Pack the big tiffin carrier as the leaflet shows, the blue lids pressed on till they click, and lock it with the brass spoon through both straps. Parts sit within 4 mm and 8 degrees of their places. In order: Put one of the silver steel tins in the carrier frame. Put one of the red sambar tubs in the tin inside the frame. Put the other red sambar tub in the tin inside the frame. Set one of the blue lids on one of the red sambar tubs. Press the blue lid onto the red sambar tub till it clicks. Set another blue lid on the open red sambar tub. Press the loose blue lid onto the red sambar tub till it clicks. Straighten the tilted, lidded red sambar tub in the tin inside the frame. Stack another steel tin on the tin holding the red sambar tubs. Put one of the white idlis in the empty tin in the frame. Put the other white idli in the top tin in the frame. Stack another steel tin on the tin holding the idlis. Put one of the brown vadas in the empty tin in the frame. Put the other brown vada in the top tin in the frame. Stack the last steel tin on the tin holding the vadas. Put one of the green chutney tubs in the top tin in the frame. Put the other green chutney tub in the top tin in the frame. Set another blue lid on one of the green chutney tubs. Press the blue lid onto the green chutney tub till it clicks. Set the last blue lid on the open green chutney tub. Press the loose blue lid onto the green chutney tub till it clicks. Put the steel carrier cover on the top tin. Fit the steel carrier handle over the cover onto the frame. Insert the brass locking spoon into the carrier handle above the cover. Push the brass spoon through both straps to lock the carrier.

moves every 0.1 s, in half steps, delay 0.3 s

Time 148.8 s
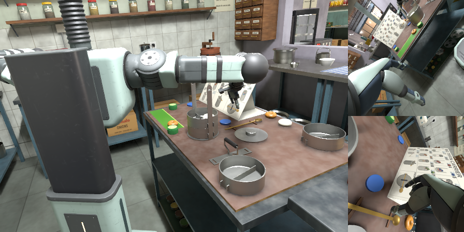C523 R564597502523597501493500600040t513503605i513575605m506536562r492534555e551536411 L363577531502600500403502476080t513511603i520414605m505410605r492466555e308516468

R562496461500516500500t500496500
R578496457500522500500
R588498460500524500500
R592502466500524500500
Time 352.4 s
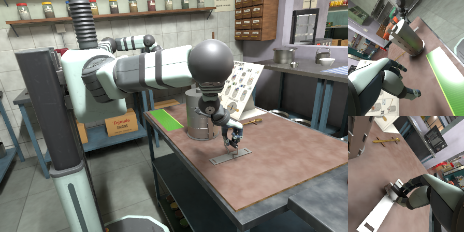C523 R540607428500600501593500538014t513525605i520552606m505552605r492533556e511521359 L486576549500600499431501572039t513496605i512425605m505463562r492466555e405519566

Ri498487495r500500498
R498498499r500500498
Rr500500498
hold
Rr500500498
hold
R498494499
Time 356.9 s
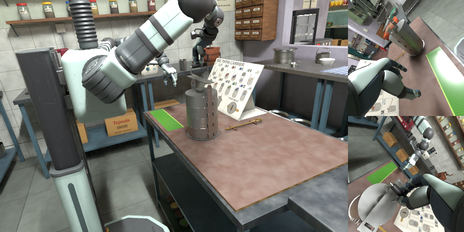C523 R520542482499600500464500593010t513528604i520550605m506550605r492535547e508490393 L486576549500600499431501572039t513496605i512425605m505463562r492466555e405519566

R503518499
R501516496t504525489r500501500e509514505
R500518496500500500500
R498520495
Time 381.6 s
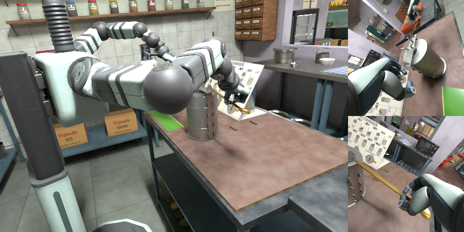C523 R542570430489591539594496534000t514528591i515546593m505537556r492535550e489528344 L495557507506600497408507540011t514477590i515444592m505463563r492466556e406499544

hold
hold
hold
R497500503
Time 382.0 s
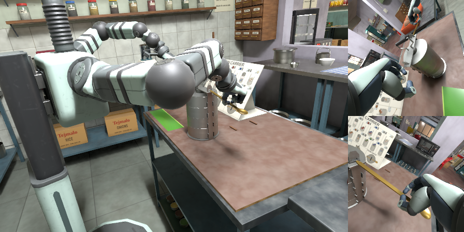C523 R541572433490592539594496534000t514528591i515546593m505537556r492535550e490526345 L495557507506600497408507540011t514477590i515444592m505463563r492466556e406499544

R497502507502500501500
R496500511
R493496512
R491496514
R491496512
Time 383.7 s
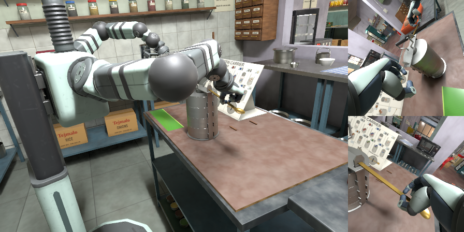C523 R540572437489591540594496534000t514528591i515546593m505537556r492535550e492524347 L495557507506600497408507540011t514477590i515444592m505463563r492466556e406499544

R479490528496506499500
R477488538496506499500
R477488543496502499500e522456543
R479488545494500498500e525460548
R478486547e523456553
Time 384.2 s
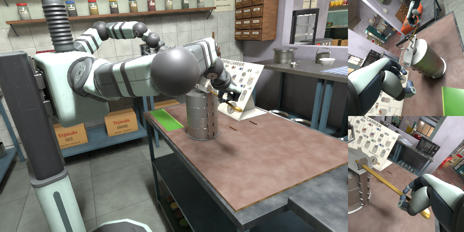C523 R538571439490592539594496533000t514528591i515546593m505537556r492535550e493520350 L495557507506600497408507540011t514477590i515444592m505463563r492466556e406499544

R477488549498500499500e520456555
R477492549
R479494544
R483492540
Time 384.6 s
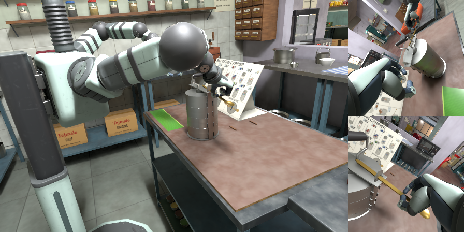C523 R534569449492593536595496531000t514528591i515546593m505537556r492535550e498511359 L495557507506600497408507540011t514477590i515444592m505463563r492466556e406499544

R485492533
R486494525
R491496514
hold
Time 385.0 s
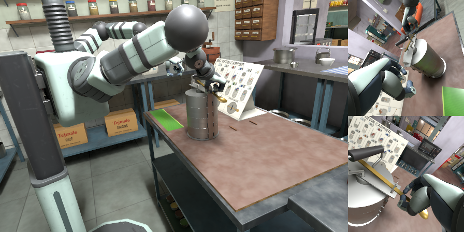C523 R530567459492593535595496531000t514528591i515545593m505537556r492535550e501503369 L495557507506600497408507540011t514477590i515444592m505463563r492466556e406499544

hold
Ri501496497m500500501r500500501
hold
hold
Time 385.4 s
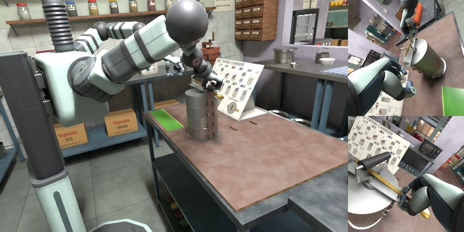C523 R528567463492593536595496531000t514528591i515545593m505537556r492535550e502501373 L495557507506600497408507540011t514477590i515444592m505463563r492466556e406499544

hold
R499498497
hold
hold
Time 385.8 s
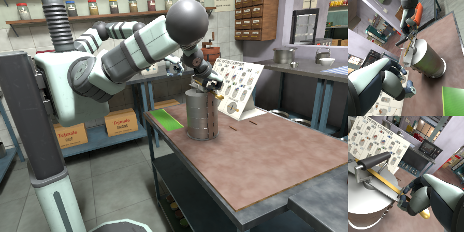C523 R528567463492593536595496531000t514528591i516545592m505537557r492535551e502501373 L495557507506600497408507540011t514477590i515444592m505463563r492466556e406499544

hold
L509496493498492499500e515506495
L522494487496484500500e526504488
L534490478494478500500e536498477
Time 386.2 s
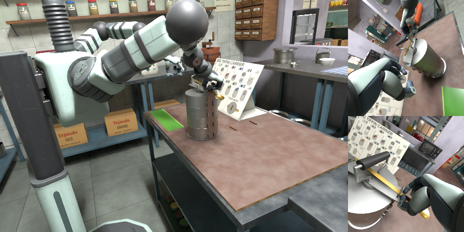C523 R529567462492593536595496531000t514528591i516545592m505537557r492535551e501501373 L495557507506600497408507540011t514477590i515444592m505463563r492466556e406499544

L543486471494472500500e544494469
L546486468493468502500
L546488468491468501500
L542492469492470499500
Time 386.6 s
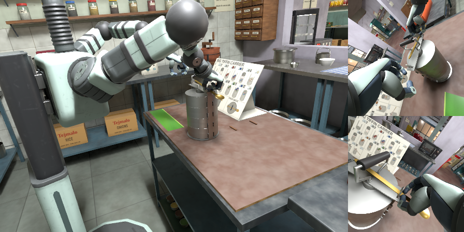C523 R529567462492593536595496531000t514528591i516545592m505537557r492535551e501501373 L501555504506600494404508527011t514477590i515444592m505463563r492466556e410499542

L537498469494472500500
L534504466494472500500
L529508464494474500500
L523508468496478500500
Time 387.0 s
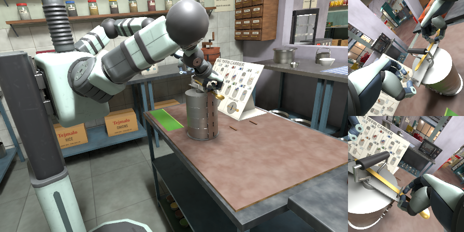C523 R529567462492593536595496531000t514528591i516545592m505537557r492535551e501501373 L511554497507599490400508503011t514477590i515444592m505463563r492466556e420498533

L515508478496484500500
L504504489498492499500
L499500497
hold
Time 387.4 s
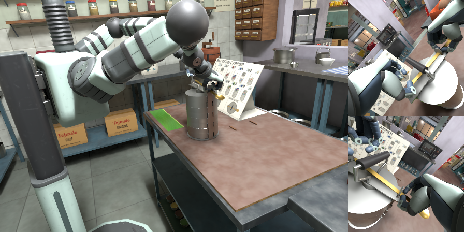C523 R529567462492593536595496531000t514528591i516545592m505537557r492535551e501501373 L518555489508599487401506485011t514477590i515444592m505463563r492466556e429498524

hold
L496512499498498499500
L497526497
R497500501 L496528499
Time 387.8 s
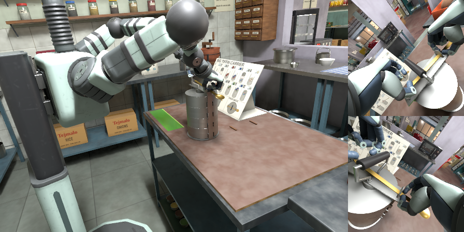C523 R529567462492593536595496531000t514528591i516545592m505537557r492535551e501501373 L519556489509599486402506483011t514477590i515444592m505463563r492466556e430498522

L496522499
L496512500
hold
hold
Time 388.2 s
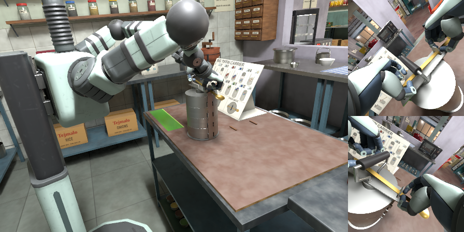C523 R529567462492593536595496531000t514528591i516545592m505537557r492535551e501501373 L519561488509599486402506482011t514477590i515444592m505463563r492466556e431500523

Lt500499500i500502500
Lt500495500i500505500
hold
Li500505500
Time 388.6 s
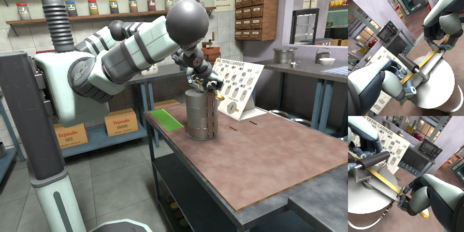C523 R529567462492593536595496531000t514528591i516545592m505537557r492535551e501501373 L519562488509599486402506482011t514477590i515444592m505463563r492466556e431501523

Li500505500
Li500505500
Lt500499500i501505500
Lt500502500i500502500
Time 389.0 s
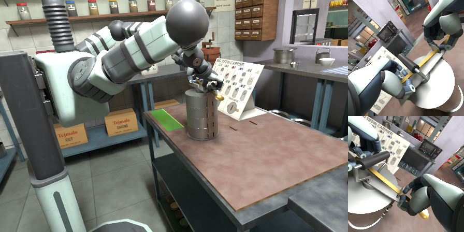C523 R529567462492593536595496531000t514528591i516545592m505537557r492535551e501501373 L519562488509599486402506482003t514472590i515449592m505463563r492466556e431501523

Lt501499499i501502498m500500499r500500499
Lt501497498i501503497m500500497r500500497
hold
Lt500495498i500503499m500500497
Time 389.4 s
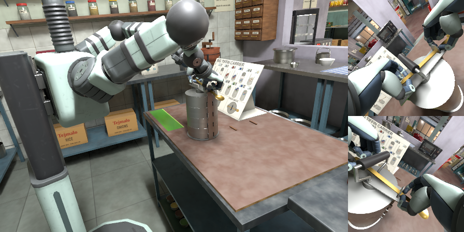C523 R529567462492593536595496531000t514528591i516545592m505537557r492535551e501501373 L519562488509599486402506482002t514473591i515453592m505463563r492466556e431501523

Rt501504498i500497499 Lm500500497r500500498
Lt500496499r500500498
Li501504498m500500497r500500498
Lr500500498
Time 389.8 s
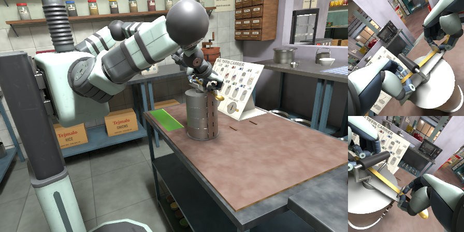C523 R529567462492593536595496531000t514528591i516545592m505537557r492535551e501501373 L519562488509599486402506482001t515472590i516453591m505463559r492466553e431501523

hold
Rt501503499i501498499 Lm500499498r500499498
Rt500501500i500499500
Rt500499500i500501500
hold
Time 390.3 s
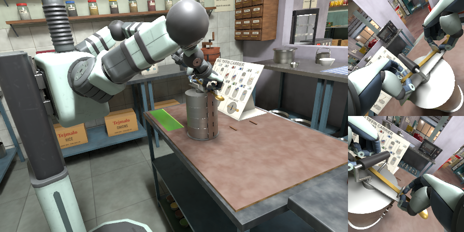C523 R529567462492593536595496531000t514528591i515546593m505537557r492535551e501501373 L519562488509599486402506482000t515471590i516453591m505463556r492466550e431501523

Rt500498500i500502500
Rt500498500
Rt500497500i499505500m500500501r500500501 Lt500497499i500503499r500499499
Rt500494500i499508499m500499503r500499503
Rt500496500m500499504r500499503 Lt500499500i500501500
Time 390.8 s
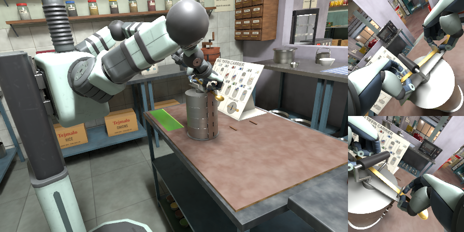C523 R529567462492593536595496531002t514528591i516546593m505537557r492535551e501501373 L519562488509599486402506482001t515471590i516454591m505462554r492465549e431501523

Rt500498499r500500503 Lm500501502r500500501
R496496499t500501500m500500502r500500502 Lr500501502
R498482493 Li500501500m500501502
R500468487i500498500m500500501 Lm500500502
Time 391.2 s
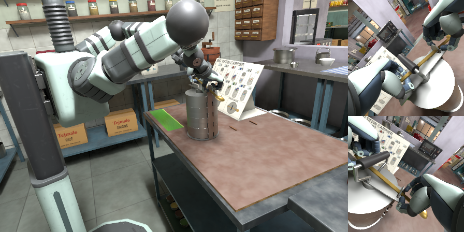C523 R529567462492593536595496531010t514523591i515554592m505536560r492534553e501501373 L519562488509599486402506482000t515468589i516457590m506462554r492464548e431501523

R504470484498500499500t500505500i500495500 Lr500500501
R505480481494500498500 Lt500499500
R510490467490498498500i501495500 L496502505504494501500
R515498454486496497500i501495500 L494504511507490503500i500502500e509502488
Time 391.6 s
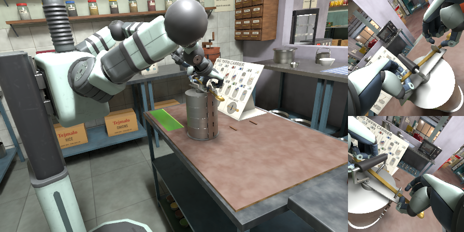C523 R529564461492593536595496531010t514523591i515555592m505536562r492534555e500501371 L519562488509599486402506482000t515468589i516457591m506463556r492465550e431501523

R522502436481496495500t500501500i501495500 L493504512507488503500
R526502426478496496500t500502500i500495500 L493506512509486504500
R522502436480496497500t500503499i500495499 L491504514510484502500t500498500i500502499
R517502449484496496500t500504499 L491504514510484502500
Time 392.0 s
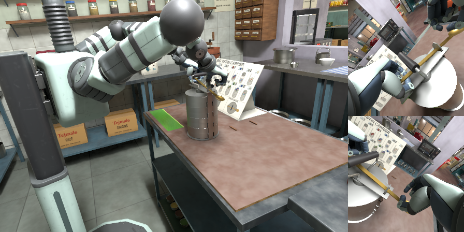C523 R532561454493595529594497533002t514528591i515549592m505536562r492534555e498501367 L518563489508599489403506478000t515468590i516457591m506463557r492465551e432501522

R505500474490498498500t500504499 L493504512507490503500t500497499i501503498m500500499r500500499
Rt500504500 Lt500496499i501504498
Rt500504500i500499500 Lt500497499i500503499m500500498r500500498
R497498501t500504500 Lt500498499i500502499m500500499r500500499
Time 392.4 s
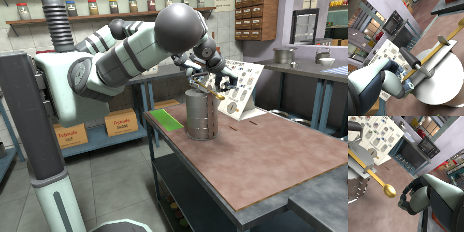C523 R537562440495599516593499536000t514530591i516544592m505536562r492534555e496504360 L517564492507600495405506469000t515468590i516458591m506463557r492465551e433499518

Rt500501499i500498499 L496498499t500500499i499499500m500500501r500500501
R496498499t501502499i501496498m500500498r500500498 L494498498t500505500i499492500m500499503r500501504
Lt500509500i498487500m500500504r500501505
Rt501502499m500500497r500500497 L496498500i498488500m500500502r500501505
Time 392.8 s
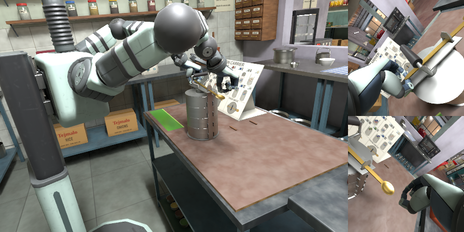C523 R538562438495599513593500536000t514534591i516543592m505536562r492534555e496504360 L517564493506600498406505466000t514467590i516458591m506463555r492465549e434499518

Lm500500502
Rm500500498r500501498 Lm500500504
Li500499500
hold
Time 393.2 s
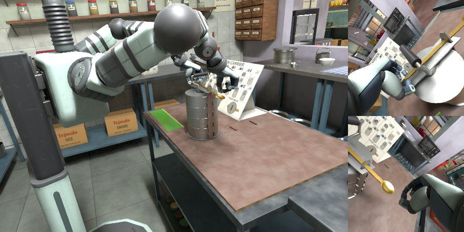C523 R538562438495599513593500536000t514534591i516542592m505536560r492534553e496504360 L517564493506600498406505466006t514474590i515447591m506463559r492466554e434499518

Ri500498498m500501499 L494498498
L489496494
L493494491502502501500
L498490489503504499500
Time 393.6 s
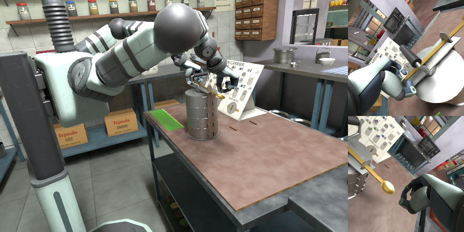C523 R538563438495599513593500536000t514533591i516542592m506536558r492535551e496504360 L517564493506600498406505466010t514476590i514444591m506463562r492466555e434499518

Rt500501499 L503488486503504499500
L503488486503504499500
L501492492502504501500
Ri501499499
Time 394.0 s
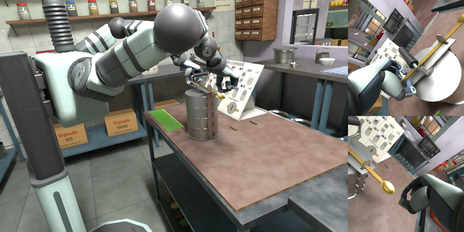C523 R538562438495599513593500536000t514533591i516542591m506537557r492535551e496504360 L516564491506600499406505467010t514476590i515444591m506463562r492466555e434498517

hold
L496498500i500501500
Lt500496500i500504500
Ri500498499 Li500505500
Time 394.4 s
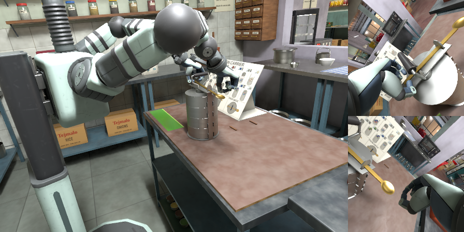C523 R538563438495599513593500536000t514533590i516542591m506537557r492535551e496504360 L517562489506600500405506470010t514476590i515444591m506463562r492466555e434497515

hold
Lt500498500i500505500
Li500505500
Lt500498500i501505500
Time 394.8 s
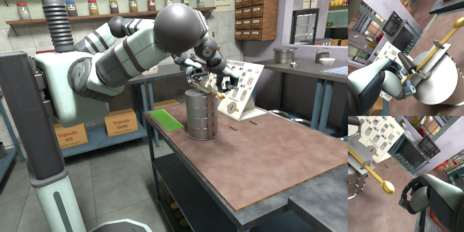C523 R538563438495599513593500536000t514533590i517543591m506537557r492535551e496504360 L517562489506600500405506470006t514474590i515447592m506463562r492466555e434497515

Lt500498500i501505500
Lt500497501i501505500
Lt500500499i500501499
Lt500497498i500503497m500500499r500500499
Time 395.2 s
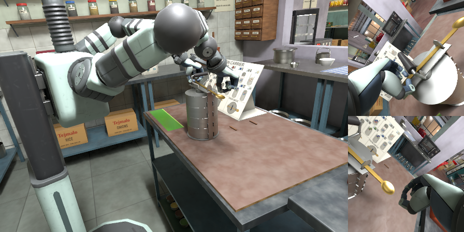C523 R538563438495599513593500536000t514533590i517542591m506537557r492535551e496504360 L517562489506600500405506470001t514472590i515453592m506463562r492466555e434497515

Lt500496497m500500497r500500497
Lt501495498i501504498
Rt501502499 Lm500500497
Lm500500497r500500498
